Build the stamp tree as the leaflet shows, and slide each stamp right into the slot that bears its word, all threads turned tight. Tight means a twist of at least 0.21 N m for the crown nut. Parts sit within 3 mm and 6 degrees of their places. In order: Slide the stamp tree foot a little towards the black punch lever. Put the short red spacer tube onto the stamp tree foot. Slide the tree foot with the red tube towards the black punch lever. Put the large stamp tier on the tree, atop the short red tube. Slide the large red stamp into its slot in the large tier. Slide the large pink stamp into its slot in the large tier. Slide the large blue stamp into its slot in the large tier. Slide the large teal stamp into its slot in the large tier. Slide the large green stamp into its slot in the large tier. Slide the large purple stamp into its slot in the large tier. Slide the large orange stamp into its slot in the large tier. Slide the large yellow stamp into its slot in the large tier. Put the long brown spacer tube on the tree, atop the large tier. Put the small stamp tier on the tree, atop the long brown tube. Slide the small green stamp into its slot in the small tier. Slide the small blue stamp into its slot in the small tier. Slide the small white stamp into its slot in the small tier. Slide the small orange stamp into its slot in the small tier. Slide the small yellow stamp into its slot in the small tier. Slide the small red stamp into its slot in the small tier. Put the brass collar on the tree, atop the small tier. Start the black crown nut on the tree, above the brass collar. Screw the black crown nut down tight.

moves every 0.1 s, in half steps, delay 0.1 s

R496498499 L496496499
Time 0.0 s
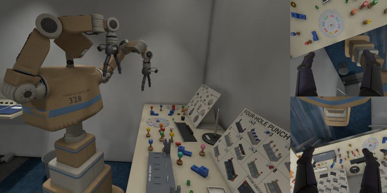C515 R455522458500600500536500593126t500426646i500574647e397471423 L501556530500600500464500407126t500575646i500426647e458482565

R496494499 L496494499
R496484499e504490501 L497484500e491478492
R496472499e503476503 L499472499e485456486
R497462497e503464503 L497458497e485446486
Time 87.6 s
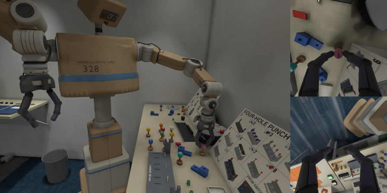C515 R419550364500600500547500588040t500471646i500528647e369457370 L578613431500600500598500520022t500519646i500481647e567515475

Lt500493497i500513495
Lt500489495i500520491
L496490502t500488495
L496478504t500487495i500519492
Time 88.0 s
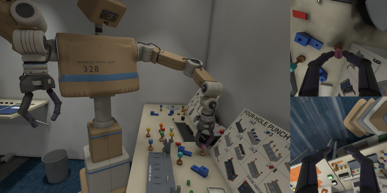C515 R419550364500600500547500588040t500471646i500528647e369457370 L578613431500600500598500520019t500518646i500483646e567515475

L495456512499500501500
L492434523t500491497i500513495
L488424549t500493497i500512496
L481430580t500491497i500514496
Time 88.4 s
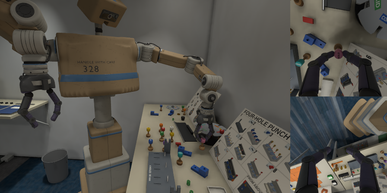C515 R419550364500600500547500588040t500471646i500528647e369457370 L577603434500600499598500520019t500518646i500482646e569511480

L476448603t500490496i500516494
L472470616t500488496i500518494
L471486620t500487495i500519492
L474494620
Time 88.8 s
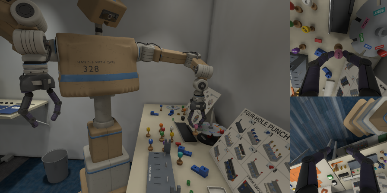C515 R419550364500600500547500588040t500471646i500528647e369457370 L572594455501600499598500520019t500518646i500483646e572504502

L485506611
L501520596501500501500
L514526565t500489496i500516494
L517522532t500493498i500510497
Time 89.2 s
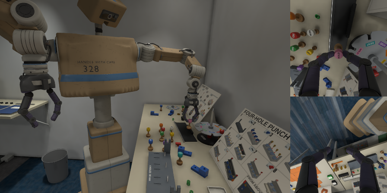C515 R419550364500600500547500588040t500471646i500528647e369457370 L572598478500600500598500520019t500518646i500483646e568499523

L512514508t500495498i500508497
L506506500
L500500500i500509497
hold
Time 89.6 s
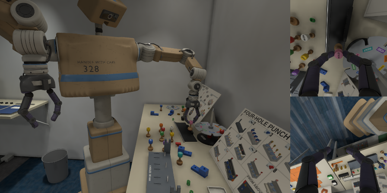C515 R419550364500600500547500588040t500471646i500528647e369457370 L574600479500600500598500520020t500518646i500482646e568499523

hold
hold
L517504496
L534508493
L541506491499500499500
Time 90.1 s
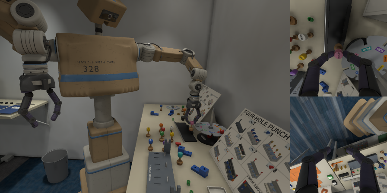C515 R419550364500600499547500588040t500471646i500528647e369457370 L577602478500600500598500520020t500518646i500482647e569500521

L536502490
L529502492
L522504493
hold
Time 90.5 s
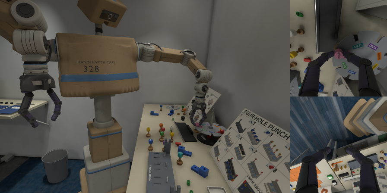C515 R419550364500600499547500588040t500471646i500528647e369457370 L584603476500600499598500520020t500518646i500482647e569501519

L503498500
hold
hold
Lt500496499i500507498
Lt500499500i500502500
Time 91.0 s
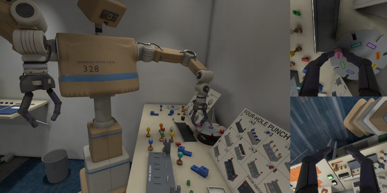C515 R419550364500600499547500588040t500471646i500528647e369457370 L585603476500600499598500520020t500518646i500482647e570502518

Lt500501500i500499500
Lt500503500i500497500
Lt500505500i500496500
Lt500508500i500492499
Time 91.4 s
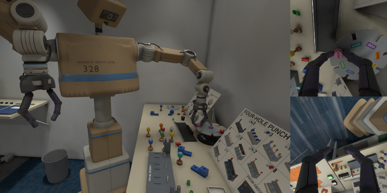C515 R419550364500600500547500588040t500471646i500528647e369457370 L585603476500600499598500520026t500521646i500479647e570502518

hold
Li500496500
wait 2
L497494500
L493484499
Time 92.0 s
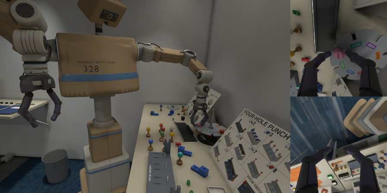C515 R419550364500600500547500588040t500471646i500528647e369457370 L585603476500600499598500520038t500528646i500473647e570502518

L486472495
L463462485501496499500
L434460472501494499500
L408470459500492500500
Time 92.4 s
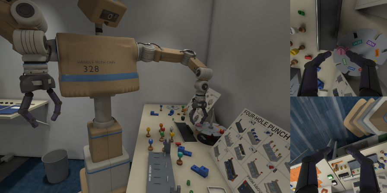C515 R419550364500600499547500588040t500471646i500528647e369457370 L582599474501600499598499521038t500528646i500473647e569500519

L392484452500490503500e512508457
L385494448501488501500
L387498448501488501500
L383500450500490503500
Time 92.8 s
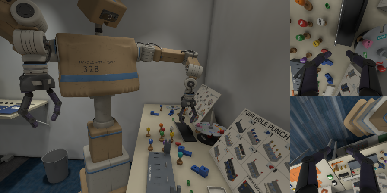C515 R419550364500600500547500588040t500471646i500528647e369457370 L561595464501600500596499528038t500528646i500473647e571502511

L382500448499490501500e501518381
L383500450500488500500e491500356
L386498450501488501500e475482341
L385502448501488501500e453482335
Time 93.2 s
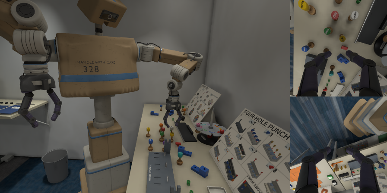C515 R419550364500600499547500588040t500471646i500528647e369457370 L537596453501600499594499535038t500528646i500473647e571506486

L388508451501488501500e433498349
L401522457501490501500e430510378
L421532468499492501500e435518414
L450534481e455522451
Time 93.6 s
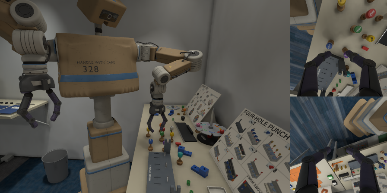C515 R419551364500600500547500588040t500471646i500528647e369457370 L514598443501600501591499542038t500528646i500473647e559505455

L479526494499498501500
L494516500
L499506501
L499500501
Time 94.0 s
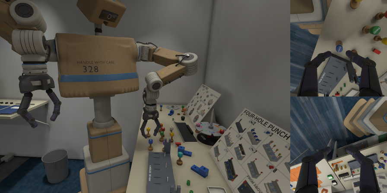C515 R419550364500600500547500588040t500471646i500528647e369457371 L507605440501600500590499544038t500528646i500473647e553509448

hold
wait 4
L502498504
hold
hold
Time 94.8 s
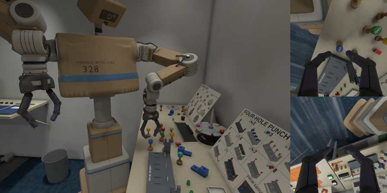C515 R419550364500600500547500588040t500471646i500528647e369457370 L508605440500600500590500545038t500528646i500473647e553509449

hold
L502512504
L503526506
L503534506
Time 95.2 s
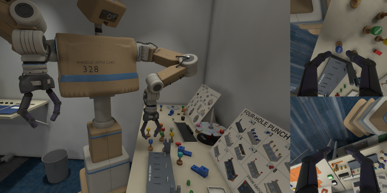C515 R419550364500600500547500588040t500471646i500528647e369457370 L508607441500600500590500544038t500528646i500473647e553510449

L502534504
L502524504
hold
L499500501
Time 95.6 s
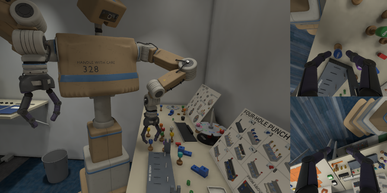C515 R419550364500600500547500588040t500471646i500528647e369457370 L508613441500600500590499544038t500528646i500473647e553515451

L499498501
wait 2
Lt500496500i500505500
hold
Lt500496500i500506500
Lt500496500i500506500
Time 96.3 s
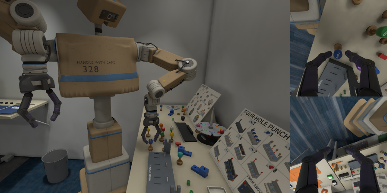C515 R419550364500600500547500588040t500471646i500528647e369457370 L508613441500600500590500544032t500525646i500476647e553515451

Lt500496500i500506500
Lt500496501i500506500
Lt500496501i500506500
Lt500498499i500504498
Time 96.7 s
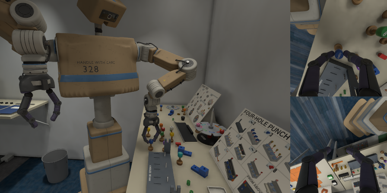C515 R419550364500600500547500588040t500471646i500528647e369457370 L508613441500600500590500544022t500520646i500482647e553515451

Lt500494497i500511496
Lt500489495i500518492
L500486503t500487495i500519492
L500464503t500487495i500519492
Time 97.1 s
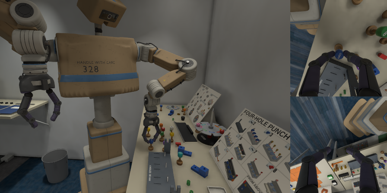C515 R419550364500600500547500588040t500471646i500528647e369457370 L508613441500600500590500544019t500519646i500484646e553515451

L503436503500498503500t500487495
L510408501500496500500
L531400502500488500500e528418517
L562412500501478499500e549418550
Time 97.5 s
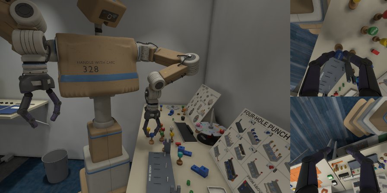C515 R419550364500600500547500588040t500471646i500528647e369457370 L509601441500600500589501546018t500519645i500484646e556507451

L592436500501466501500e559438587
L613468501501460501500
L620494502500458500500
L622504501501456499500
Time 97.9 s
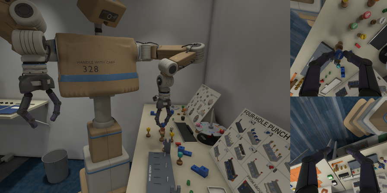C515 R419551364500600500547500588040t500471646i500528647e369457370 L527588441499600500577501564018t500519645i500484646e567494467

L619508501501458499500
L620508499501458499500
L620508499500456497500e509500535
L619506501500456497500e505498518
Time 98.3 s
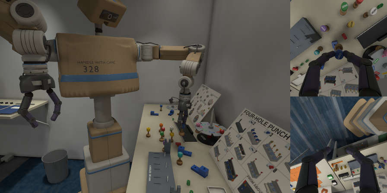C515 R419550364500600500547500588040t500471646i500528647e369457370 L553590440499600501553500585018t500519645i500484646e572495484

L617508499500458497500e502502504
Re504500498 L622512501500458497500e500508492
L609520502500462497500
L594528507500466497500
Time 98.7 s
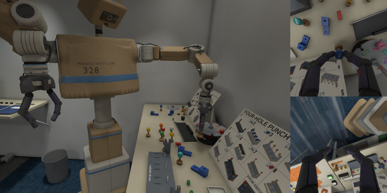C515 R419551364500600500547500588040t500471646i500528647e369457371 L579592440499600501524500597018t500519645i500484646e572495486

L564534507500476497500
L533528506498488496500
L510518504
L500508503
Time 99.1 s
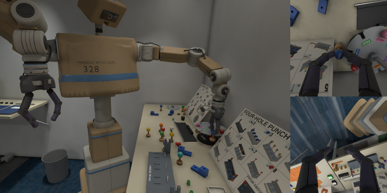C515 R419550364500600499547500588040t500471646i500528647e369457371 L594599442499600500506500600018t500519645i500484646e571500482

hold
hold
hold
L496498502500498500500
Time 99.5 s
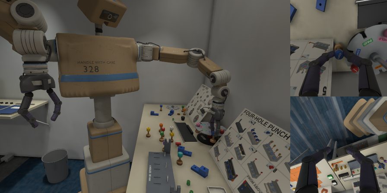C515 R419550364500600500547500588040t500471646i500528647e369457371 L595601442500600500506500600018t500519645i500484646e571501482

hold
L496496502500500500500
hold
L498498511
L501504528498500496500
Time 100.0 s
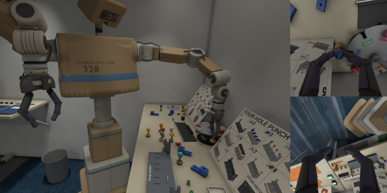C515 R419550364500600500547500588040t500471646i500528647e369457371 L595601442500600500506500600018t500519645i500484646e571501482

L503508538500500494500
L506504541
L506502535
L505502529
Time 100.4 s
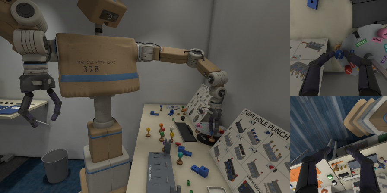C515 R419550364500600499547500588040t500471646i500528647e369457371 L596603449502600500506500600018t500519645i500484646e572501489

L502502521
hold
hold
hold
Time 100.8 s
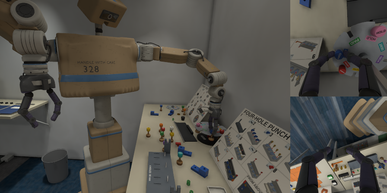C515 R419550364500600500547500588040t500471646i500528647e369457371 L597603452502600500506500600018t500519645i500484646e572501491

Lt500494498i500510497
Lt500501500i500501500
Lt500502500i500498500
L496494502t500504500i500497500
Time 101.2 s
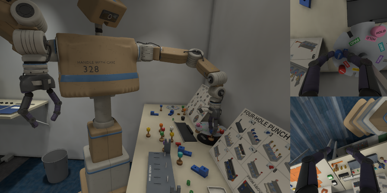C515 R419550364500600500547500588040t500471646i500528647e369457371 L597603453502600500506500600022t500520645i500482647e572501491

L493482499t500509500i500491499
L486470492t500506500i500490499
L459464471i500493500
L430468449i500497500e500484470
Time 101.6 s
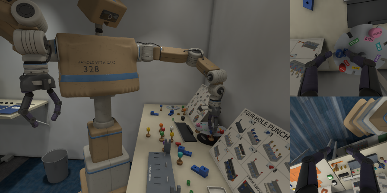C515 R419550364500600499547500588040t500471646i500528647e369457371 L595600451502600500505500600037t500527645i500474646e573500492

L409482433
L398498425i500501500
L391508421500500503500t500501500
L393510421
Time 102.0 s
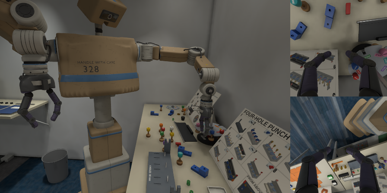C515 R419550364500600500547500588040t500471646i500528647e369457371 L576598437502600500506500600038t500527645i500473646e572498484

L391510421e469514406
L393512424e462514408
L401514431499500501500e458518415
L414516437
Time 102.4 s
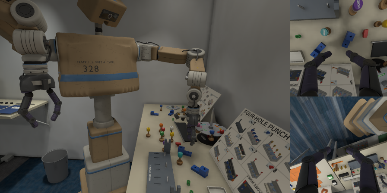C515 R419551364500600500547500588040t500471646i500528647e369456370 L554601420501600500506500600038t500528645i500473646e566501466

L439514454
L466512477
L483506492499500501500
L493502499
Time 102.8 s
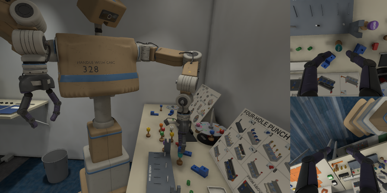C515 R419550364500600500547500588040t500471646i500528647e369457371 L543604412501600500505500600038t500528645i500473646e558506454

hold
hold
hold
L500510503
L500524506501502501500
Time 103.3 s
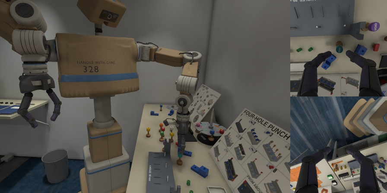C515 R419550364500600500547500588040t500471646i500528647e369457371 L543605412500600500505500600038t500528645i500473646e558506454

L500536506
L500536506
L500524503
hold
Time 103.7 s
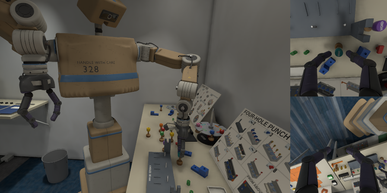C515 R419550364500600500547500588040t500471646i500528647e369457371 L543612412500600501506499600038t500528645i500473646e557511454

hold
L497498503
hold
hold
hold
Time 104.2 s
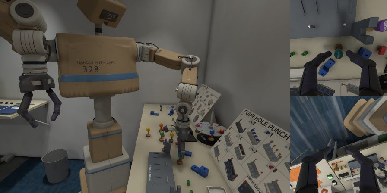C515 R419550364500600500547500588040t500471646i500528647e369457371 L543613412500600501506499600038t500528645i500473646e557511454

hold
Lt500496500i500504500
hold
Li500505500
Lt500496500i500504500
Li500504500
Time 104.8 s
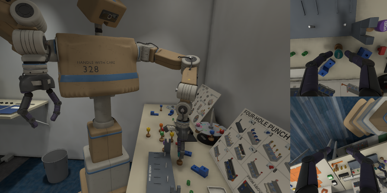C515 R419550364500600500547500588040t500471646i500528647e369457371 L543613412500600501506499600030t500524645i500478646e557511454

Lt500496500i500504500
Lt500496500i500504500
Li500504500
Lt500501500i500501500
Lt500497499i500507498
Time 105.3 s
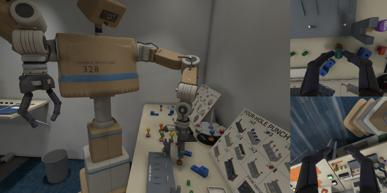C515 R419550364500600500547500588040t500471646i500528647e369457371 L543613412500600501506499600021t500519646i500481647e557511454

Lt500491497i500514495
Lt500487495i500519492
L500490503i500517493
L500476503497500500500t500487496i500518493
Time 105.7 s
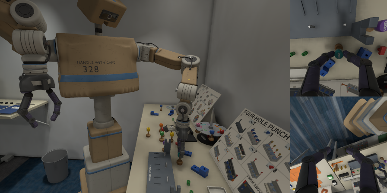C515 R419550364500600500547500588040t500471646i500528647e369457371 L543613412500600501506499600019t500519645i500483646e557511454

L499450501
L499420501
L499394501e516436509
L499378501e512422505
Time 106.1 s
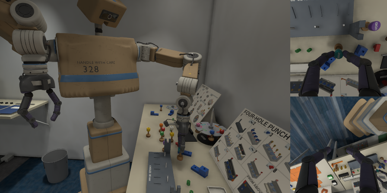C515 R419550364500600500547500588040t500471646i500528647e369457371 L543604412500600499506501600018t500518646i500483646e560506456

L499374501e504408504
L499380501e497402503
L499396504e489410500
L499424504e487436499
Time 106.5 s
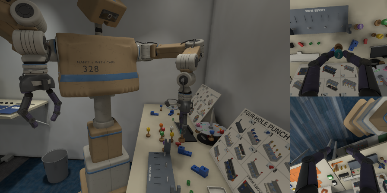C515 R419551364500600500547500588040t500471646i500528647e369457370 L543579412500600499506501600018t500518646i500483646e562487458

L497454503e492462500
L499478501
hold
hold
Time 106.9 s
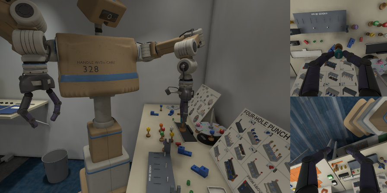C515 R419550364500600500547500588040t500471646i500528647e369457371 L543568412500600499506501600018t500518646i500483646e561478460

hold
hold
hold
L497498503
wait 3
B496502499
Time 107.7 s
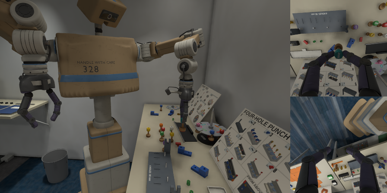C515 R419550364500600500547500588040t500471646i500528647e369457371 L543568412500600500506500600018t500518646i500483646e560478459

B486509498
L497496506 B473517498
B464522498
B461524498
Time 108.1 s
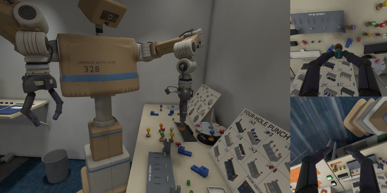C515 R419551370500600500547500588040t500471646i500528647e369456378 L543568418500600500507500600018t500518646i500483646e561478466

B467521498
B479513498
hold
hold
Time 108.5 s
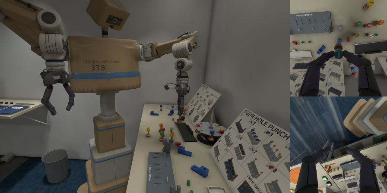C515 R420550388500600499548501588040t500471646i500528647e370457393 L544568435500600499507501600018t500518646i500483646e562478480

hold
hold
hold
hold
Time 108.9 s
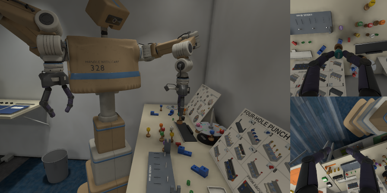C515 R420551387500600500548500588040t500471646i500528647e370456394 L544568434500600500507500600018t500518646i500483646e562478481

hold
L499498499
hold
hold
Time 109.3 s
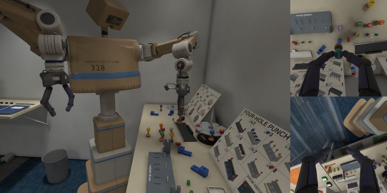C515 R420551387500600500548500588040t500471646i500528647e370457394 L544568434500600500507500600018t500518646i500483646e562478481

L511504524
L525512547
L540522575
L551530593
